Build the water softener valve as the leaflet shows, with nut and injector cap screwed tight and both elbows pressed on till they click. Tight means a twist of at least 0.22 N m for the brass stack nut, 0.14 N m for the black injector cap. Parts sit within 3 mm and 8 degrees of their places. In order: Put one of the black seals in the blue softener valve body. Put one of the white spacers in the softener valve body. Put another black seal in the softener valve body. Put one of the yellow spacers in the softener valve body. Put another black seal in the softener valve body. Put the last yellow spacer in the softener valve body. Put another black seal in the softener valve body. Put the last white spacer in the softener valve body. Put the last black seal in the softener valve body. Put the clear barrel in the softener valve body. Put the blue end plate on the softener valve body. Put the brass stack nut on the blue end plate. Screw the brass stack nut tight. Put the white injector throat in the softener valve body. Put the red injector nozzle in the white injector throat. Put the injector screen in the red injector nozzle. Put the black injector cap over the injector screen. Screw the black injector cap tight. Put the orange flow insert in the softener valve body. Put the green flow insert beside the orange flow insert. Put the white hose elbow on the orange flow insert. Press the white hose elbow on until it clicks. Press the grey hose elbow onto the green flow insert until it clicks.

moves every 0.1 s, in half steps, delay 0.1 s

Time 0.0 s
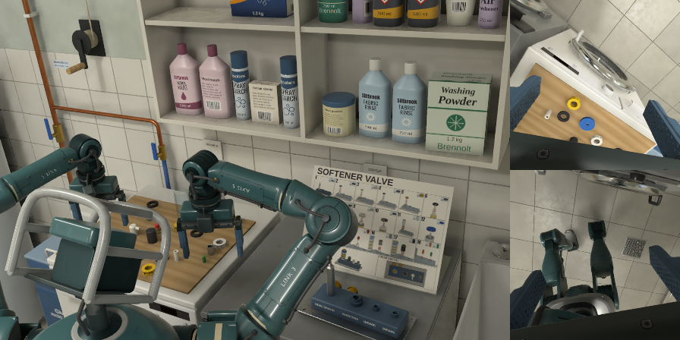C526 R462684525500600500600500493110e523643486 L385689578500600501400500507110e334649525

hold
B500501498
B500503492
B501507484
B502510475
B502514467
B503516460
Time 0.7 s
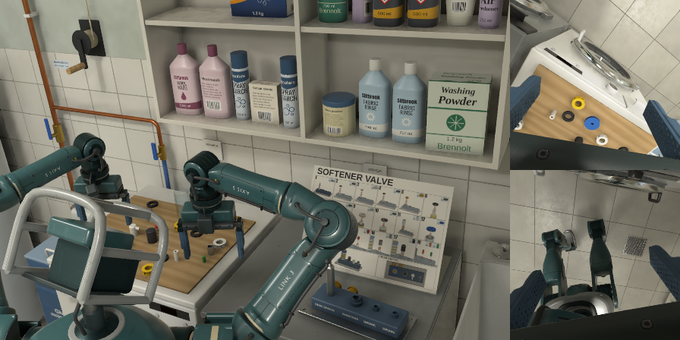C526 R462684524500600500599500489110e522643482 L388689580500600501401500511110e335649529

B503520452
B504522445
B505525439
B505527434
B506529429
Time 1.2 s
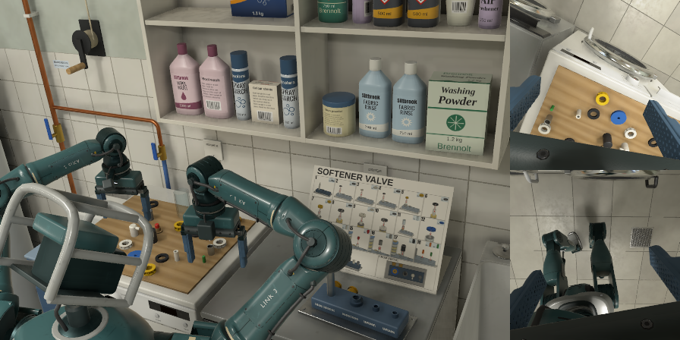C526 R464684517500600500596500472110e516643465 L402689585500600501404500529110e340649544

B506531423
B507532420
B507534417
B507535415
B507535413
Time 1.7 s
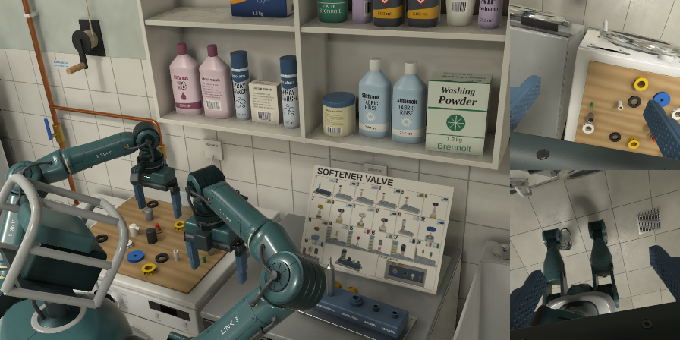C526 R465684506500600500584500446110e501643442 L423689589501600501416500554110e353649567

B507535413
B508535413
B508535414
B507534416
B507533418
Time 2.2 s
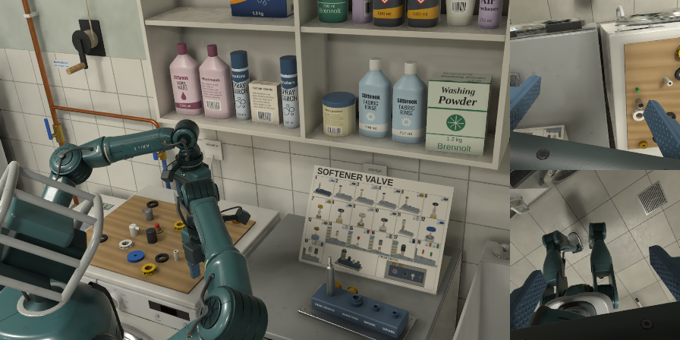C526 R462684494500600500564500423110e476643423 L448689586501600500437500577110e374649587

B506531422
B506530426
B505528431
B505526437
B504523442
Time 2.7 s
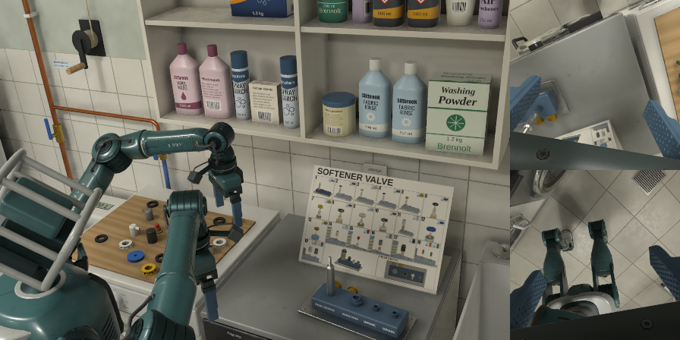C526 R457684485500600500540500408110e450643412 L469689577501600500460500592110e398649598

B504521449
B503518457
B502515464
B502511472
B501508480
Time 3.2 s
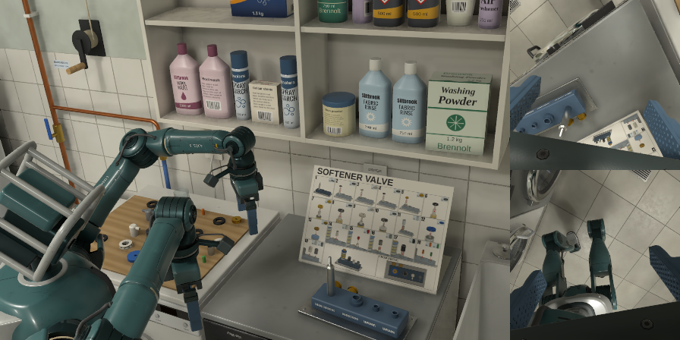C526 R452684480500600500523500403110e433643409 L480689569501600500477500597110e413649601

B501505489
hold
hold
hold
hold
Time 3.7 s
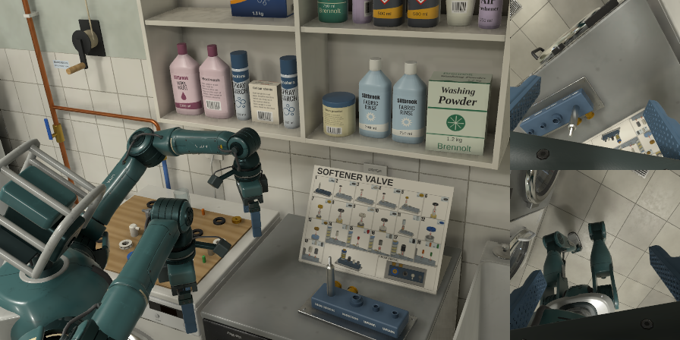C526 R451684479500600500520500402110e429643409 L482689566501600500481500598110e417649602

hold
hold
L501500502500498500500
L502502506500494500500
L503504514497488499500
L504508524497482497500e495514521
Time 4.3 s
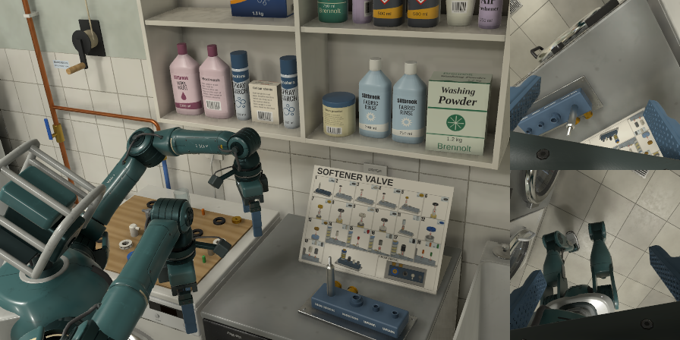C526 R451684479500600500520500402110e429643409 L482689567501600500478500598110e417649602

L504510535495474498500e494520530
L505514545494464496500e491522535
L506518553492456496500e486524539
L507522561492450496500e482530545
L506524570490444495500e479536550
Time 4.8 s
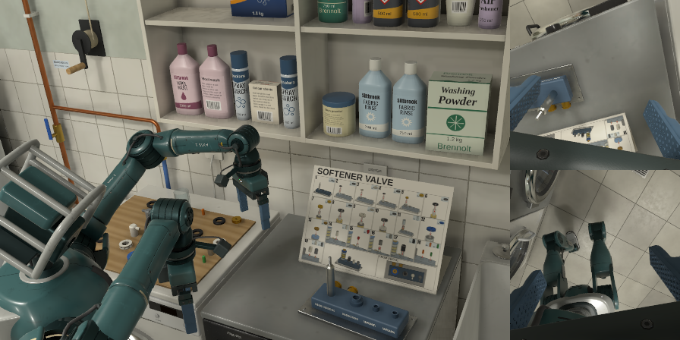C526 R451684479500600500520500402110e429643409 L484693578505600495450507586110e415653610

L503528580490438495500e472540554
L498534590490430495500e466544554
L493538596488424496500e460550556
L488544604486418496500e454552556
L481546610487412498500e445552553
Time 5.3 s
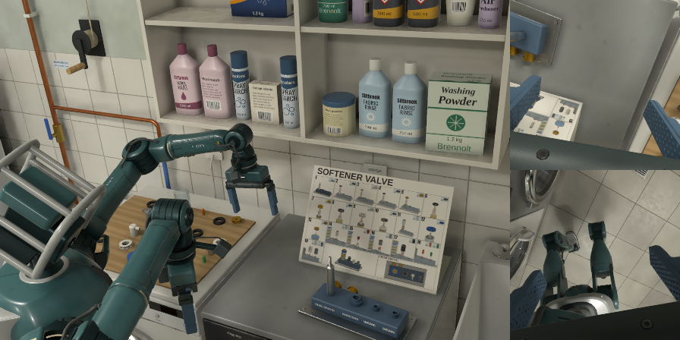C526 R451684479500600500520500402110e429643409 L483701600514599490410517541110e407664624

L473550616487408498500e441556550
L464552621487404498500e434558547
L453554625486402496500e426556543
L443554626486398496500e420554537
L431554628486396496500e415550530
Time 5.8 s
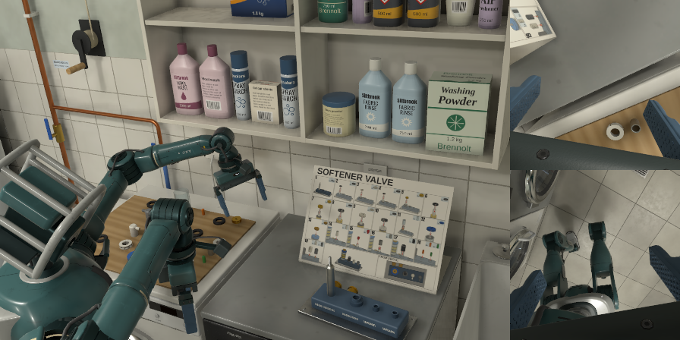C526 R451684479500600500520500402110e429643409 L474715631524597493412519457110e391679636

L421554625488396496500e412548522
L410552623490396495500e408546515
L399548618492396494500
L389542613492398494500
L383538607495400493500
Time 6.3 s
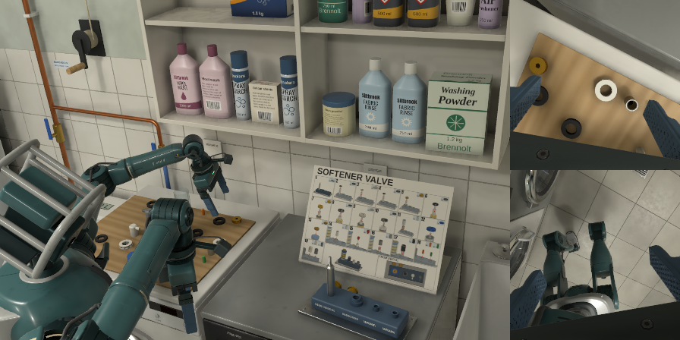C526 R451684479500600500520500402110e429643409 L451728663528596508484513402110e367691641

L378532598497402491500
L374524589500408489500
L372518581502412489500e416512479
L374512570503418490500e424500476
L377506560505424490500
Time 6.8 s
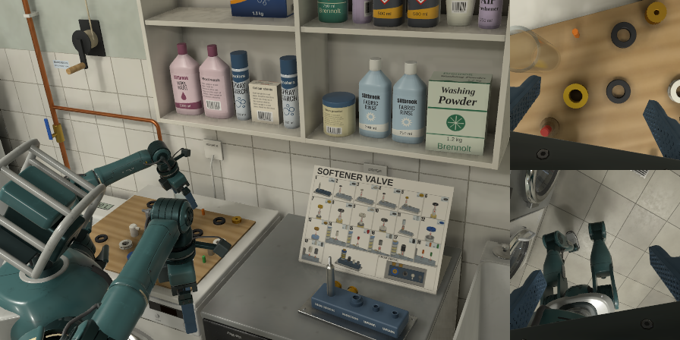C526 R451684479500600500520500402110e429643409 L419735687522593528563508423110e343697637

L384500551507432489500
L393496544509438490500
L403494536509444490500
L414492528509452490500
L427492521508460493500
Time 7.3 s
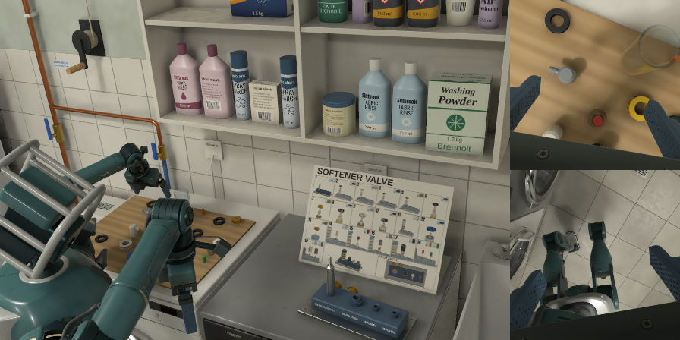C526 R451684479500600500520500402110e429643409 L390735699510589544595504470110e327697630

L440492515507468495500e473488482
L455492511505476496500
L468494507503484497500
L484496503
L494500502502498499500
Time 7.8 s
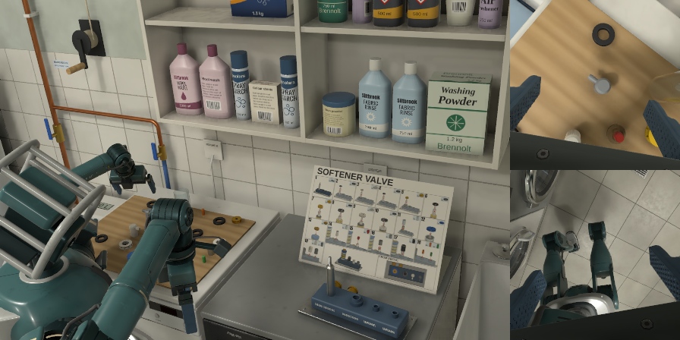C526 R451684479500600500520500402110e429643409 L378733702503587549600500493110e321696625

hold
hold
hold
L504508518502504499500
L507516538504510501460
